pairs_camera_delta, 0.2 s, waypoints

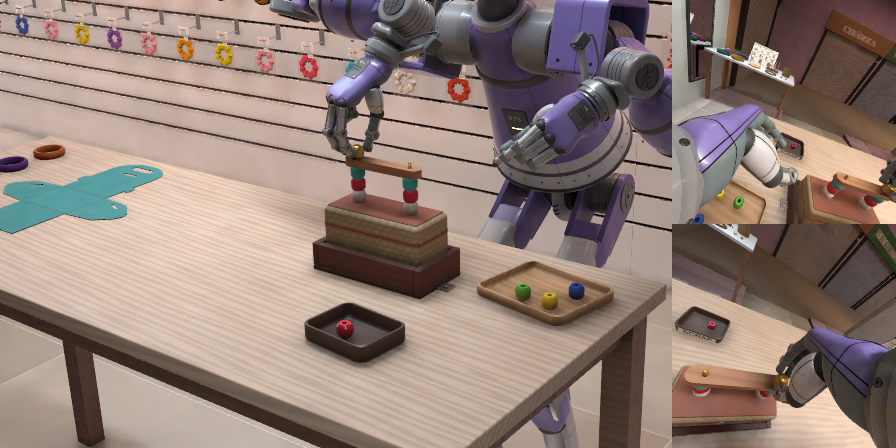R 35 -123 1772, 5 93 37, -89 21 -40, 20, tips 15 30 124, 24 65 125, 6 65 125, -11 43 55. L 246 -103 1631, -75 48 46, 30 -36 88, 22, tips 15 -21 124, 15 -73 125, 6 -43 74, -10 -40 66. Base. Camera 736, -5 -93 -36

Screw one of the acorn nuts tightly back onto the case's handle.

R: position x=-1 y=+0 z=+0 rotation rx=-1.4 ry=-25.7 rz=-10.0 grip=+5 thumb thumb_x=+0 thumb_y=-3 thumb_z=+0 index index_x=+0 index_y=+2 index_z=+0 middle middle_x=+0 middle_y=+4 middle_z=+0 ring ring_x=+0 ring_y=+0 ring_z=+0 | L: position x=+0 y=+0 z=+0 thumb thumb_x=+0 thumb_y=+0 thumb_z=+0 index index_x=+0 index_y=+1 index_z=+0 middle middle_x=+0 middle_y=+0 middle_z=+0 ring ring_x=+0 ring_y=+0 ring_z=+0 | base forward=+0 left=+0 turn_left=+0.0
